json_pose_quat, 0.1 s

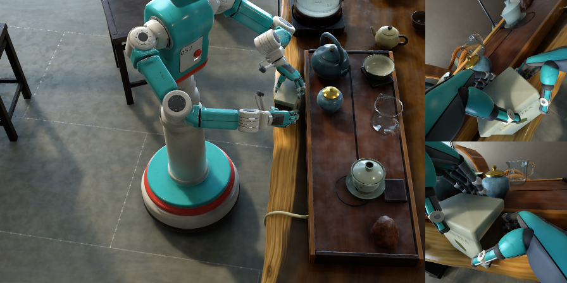R 416 86 46, -45 71 -55, 85 53 -1, 63, tips 9 -7 81, 13 67 83, 3 63 83, -8 62 80, -19 61 71. L 401 114 90, 19 -25 -95, -89 -44 -7, 59, tips 10 5 82, 14 -64 83, 3 -64 83, -9 -64 80, -19 -65 70. Camera 1286 -874 1507, -49 39 -78, 66 75 -4
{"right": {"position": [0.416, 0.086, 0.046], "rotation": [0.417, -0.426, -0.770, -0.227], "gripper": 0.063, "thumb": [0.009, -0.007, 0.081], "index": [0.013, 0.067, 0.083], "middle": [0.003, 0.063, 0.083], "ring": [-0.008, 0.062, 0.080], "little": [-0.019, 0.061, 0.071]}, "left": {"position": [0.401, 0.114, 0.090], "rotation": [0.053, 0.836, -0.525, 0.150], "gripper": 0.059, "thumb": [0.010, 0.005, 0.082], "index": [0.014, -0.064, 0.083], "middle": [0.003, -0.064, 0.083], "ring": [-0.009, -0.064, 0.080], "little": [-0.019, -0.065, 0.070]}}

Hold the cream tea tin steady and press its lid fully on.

{"right": {"position": [0.415, 0.087, 0.046], "rotation": [0.416, -0.426, -0.770, -0.228], "gripper": 0.047, "thumb": [0.010, 0.009, 0.084], "index": [0.014, 0.059, 0.084], "ring": [-0.008, 0.060, 0.080]}, "left": {"position": [0.402, 0.114, 0.083], "rotation": [0.055, 0.838, -0.523, 0.148], "gripper": 0.045, "thumb": [0.013, -0.035, 0.078], "index": [0.014, -0.045, 0.083], "middle": [0.003, -0.053, 0.082], "ring": [-0.009, -0.058, 0.081], "little": [-0.020, -0.062, 0.071]}}
